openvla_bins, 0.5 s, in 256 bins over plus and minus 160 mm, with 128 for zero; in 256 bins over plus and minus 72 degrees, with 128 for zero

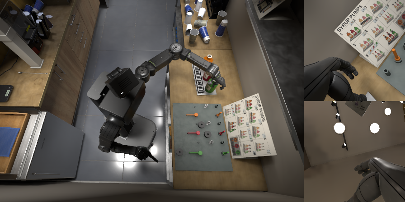R 1 308 852, 65 22 -73, -52 -58 -63, 81, tips 13 -10 103, 18 89 104, 3 90 105, -11 90 102, -24 88 86. L 506 -106 1223, 2 42 91, -97 -22 12, 43, tips 13 -11 105, 20 -67 106, 5 -67 106, -9 -34 54, -19 -34 49. Base. Camera 1275, -1 -42 -91

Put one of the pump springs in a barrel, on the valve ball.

128 128 128 128 128 128 255 128 128 128 128 128 128 128 128 128 128 128 128 128 128 128 115 220 109 128 130 132 134 128 128 128 128 128 128 128 128 128 128 129 129 128 129 129 128 128 128
